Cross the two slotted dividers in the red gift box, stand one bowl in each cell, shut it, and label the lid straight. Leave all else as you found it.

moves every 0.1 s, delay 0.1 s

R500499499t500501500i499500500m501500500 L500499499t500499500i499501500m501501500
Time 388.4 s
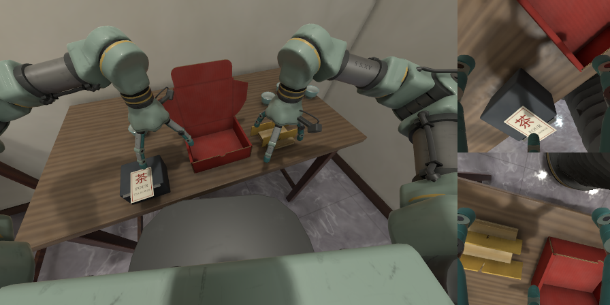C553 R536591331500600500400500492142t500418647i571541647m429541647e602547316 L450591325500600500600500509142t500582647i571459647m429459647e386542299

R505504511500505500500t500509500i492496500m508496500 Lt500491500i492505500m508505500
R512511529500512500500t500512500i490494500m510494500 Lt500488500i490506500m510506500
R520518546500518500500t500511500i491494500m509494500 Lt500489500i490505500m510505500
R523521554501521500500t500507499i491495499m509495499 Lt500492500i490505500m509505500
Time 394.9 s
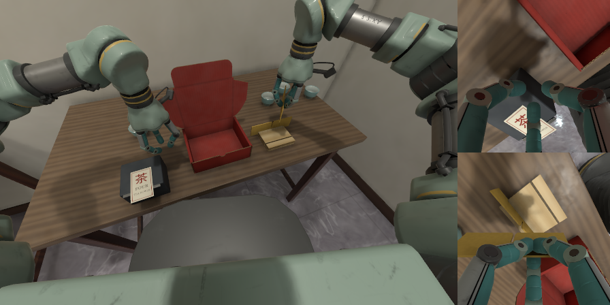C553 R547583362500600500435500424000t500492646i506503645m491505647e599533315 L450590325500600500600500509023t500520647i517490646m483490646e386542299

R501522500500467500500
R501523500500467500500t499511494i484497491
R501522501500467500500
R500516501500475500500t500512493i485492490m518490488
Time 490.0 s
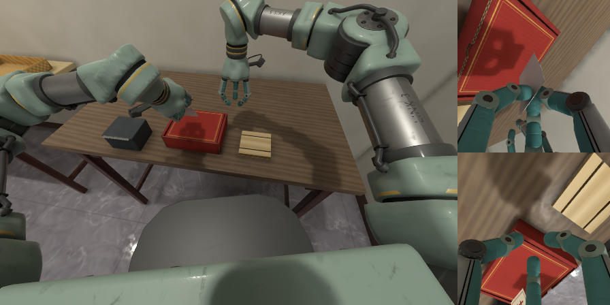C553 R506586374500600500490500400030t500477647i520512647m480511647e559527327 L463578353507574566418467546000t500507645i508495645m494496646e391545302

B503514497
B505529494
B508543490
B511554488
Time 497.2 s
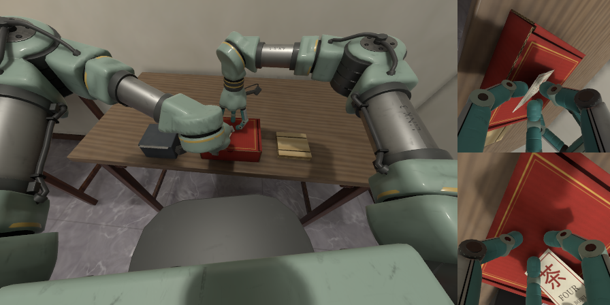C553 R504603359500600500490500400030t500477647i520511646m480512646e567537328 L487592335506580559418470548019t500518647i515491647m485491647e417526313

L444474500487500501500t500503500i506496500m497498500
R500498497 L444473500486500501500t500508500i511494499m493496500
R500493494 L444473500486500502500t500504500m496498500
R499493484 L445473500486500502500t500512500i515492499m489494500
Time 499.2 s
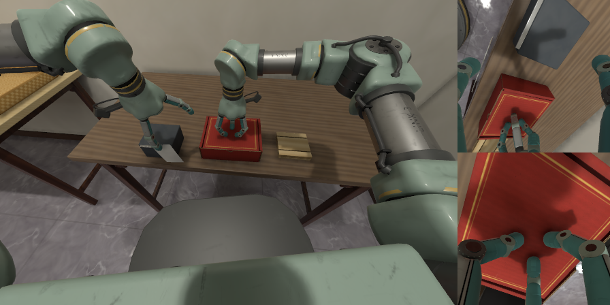C553 R503603351499600501490501400029t500478646i520511646m480511646e569537328 L453577335503594534418483555142t500582647i566462646m429459647e385521291

R502497499t500497502 Li503498499
R504485499 Li503498500
R512470500 Li503498500
R527458502t500499500 Li503499500
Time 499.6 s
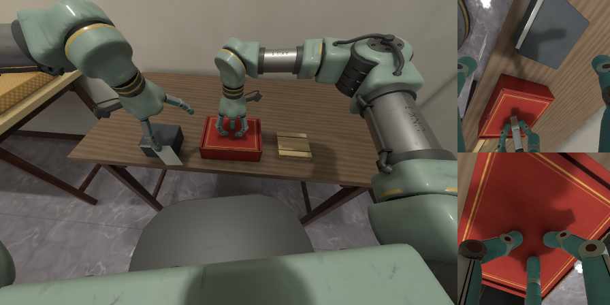C553 R504599351500600500490500400031t500475648i520511646m480511646e570534327 L453577335503594534418483555142t500582647i570459646m429459647e385521291

R541455502t500495499i506504500m495503500 Li502499500
R551457503t500487499i513508500m488507500
R556461503t500496499i505503500m496503500
R560466505t500492499i508505500m492505500 Li499500501
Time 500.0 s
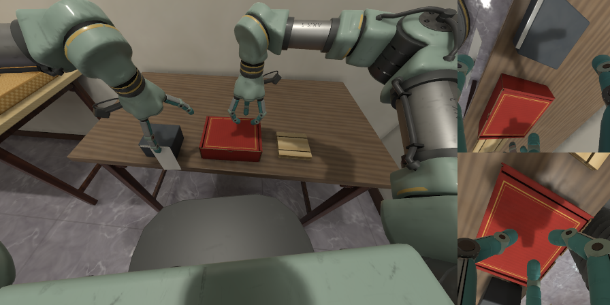C553 R519584353499600500490500400050t500466647i528516646m472516647e583525321 L453577335503594534418483555142t500582647i572458646m429459647e385521291

R563472505500500499500t500496500
R565477505t500487500i512507500m488507500 Li499501501
R558483503t500482500i516509500m483509500
R538490501t500476500i521512500m479512500
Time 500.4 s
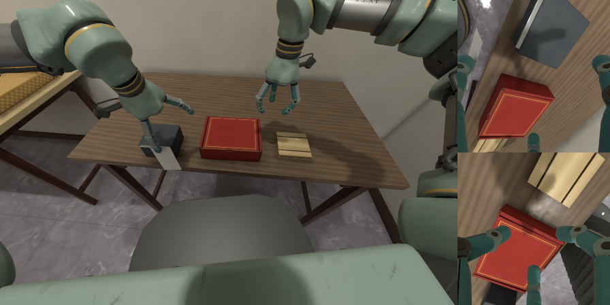C553 R541576354500600500490500400075t500454647i539522647m461522647e598520312 L453577335503594534418483555142t500582647i571459647m429459647e385521291

Rt500476500i523513500m477513500
Rt500474500i524514500m477514500 Li499500500
R499499500t500481500i518510499m482511499
Ri510506499m490506499
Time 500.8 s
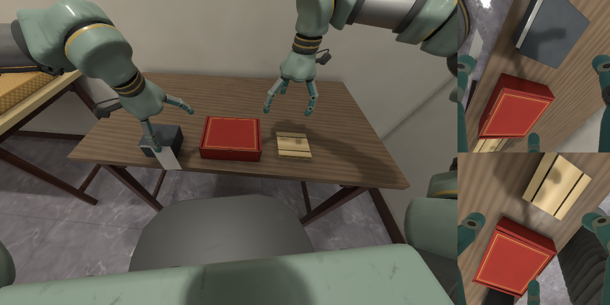C553 R545575355500600500490500400140t500422647i568539647m433539647e600520311 L453577335503594534418483555142t500582647i570459647m429459647e385521291

Rt500496500
hold
Li501500500
hold
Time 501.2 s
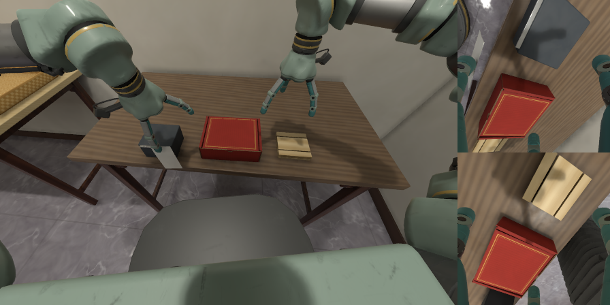C553 R545575355500600500490500400142t500418647i571541646m429541646e600520311 L453577335503594534418483555142t500582647i570459647m429459647e385521291

hold
hold
hold
R489504509499490501500t500507499i493496500m506496500 L511481504504500500500
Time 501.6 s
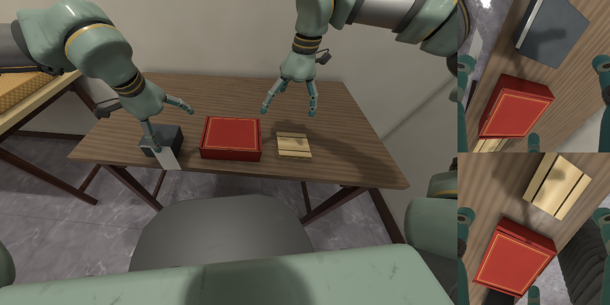C553 R545575355500600500490500400142t500418647i571541646m429541647e600520311 L453577335503594534418483555142t500582647i571459647m429459647e385521291

R478510519498480501500t500512499i489493500m510494500 L523464511508499501500
R469515527497472502500t500511499i490494500m510494500 L537454519512499501500
R469516529497471502500t500509500i490494500m509495500 L543461523513499502500
R469516529497471502500t500507500i490494500m510494500 L547472524515499502500
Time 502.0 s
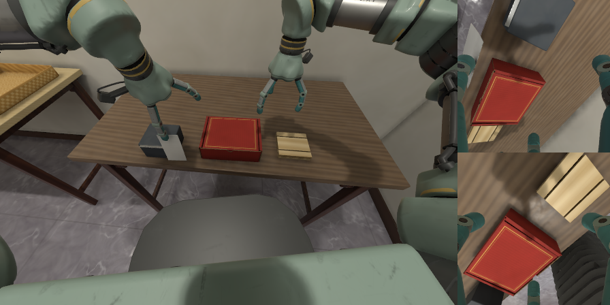C553 R537580363499600496517497402121t500431646i559534647m441534647e590522317 L463565341502589545418476552142t500582647i571459647m429459647e395513295

R469515528497471502500t500505500i490494500m510494500 L548482523518499502500
R469515526497470502500t500505500i490494500m510494500 L550492524520499502500
R469514524497470502500t500507500i490494500m510494500 L553497527521499502500
R468514521497470502500t500508500i489494500m510494500 L555500529521499502500
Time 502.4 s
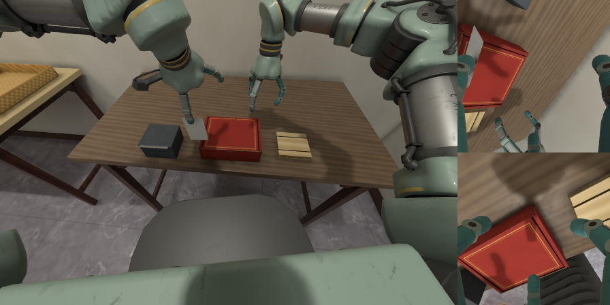C553 R526585372499600491551493414096t500439647i546526647m453527647e573525324 L480560350499577563418463544142t500582647i571459647m429459647e412508303

R465514518497471503500t500509500i489494500m510494500 L557501530521499502500e564497520
R456516509497471503500t500509500i490494500m510494500 L557501529521499502500
R451516500498472503500t500509500i490494500m511494500 L554500527519499502500e565500512
R461511495499480502500t500509500i489494500m511494500 L537500518514500501500e546501507
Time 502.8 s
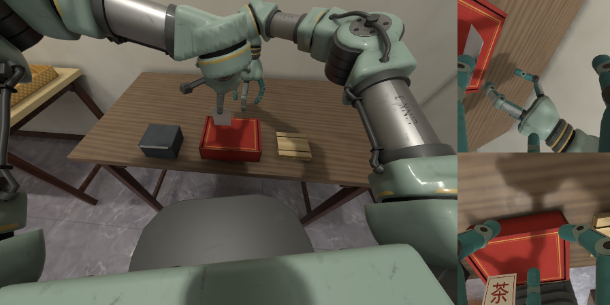C553 R512591377499599487577492437070t500450647i534519647m465520647e554530327 L500561361496560580419451532142t500582647i571459647m429459647e435507308

R480505495t500512500i489494500m511494500 L518499508
R495500497500498501500t500512500i489494500m511494500 Li499500499
Rt500512500i489494500m511493500
Rt500512500i490494500m511494500 L499499499500500500500
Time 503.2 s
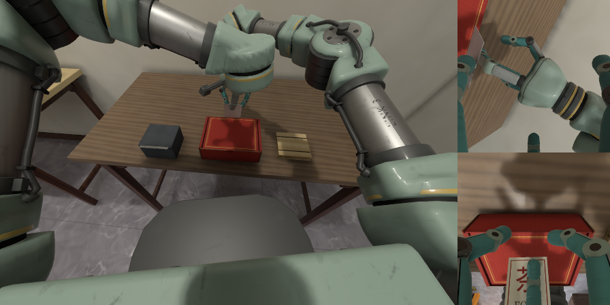C553 R507593376499599486583493444040t500465647i521512647m478512647e550532328 L505561364496555584419449529142t500582647i570459646m429459647e441506309

Rt500512500i495497500m506497500
Rt500512500i496498500m504498500
Rt500507500i498499499m502498499 Li501500500
Rt500508497i487493494m513492494
